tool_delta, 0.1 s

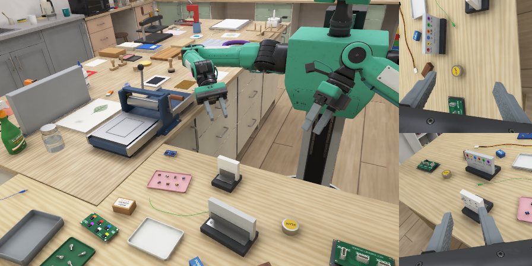R 35 482 866, 22 48 -85, -98 8 -21, 38. L 287 433 678, -48 84 -26, 60 53 59, 85. Base. Camera 669, -3 54 84, 100 6 0

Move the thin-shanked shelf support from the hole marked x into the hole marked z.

R488521516502495493500 L534496517500504513500 B500500500
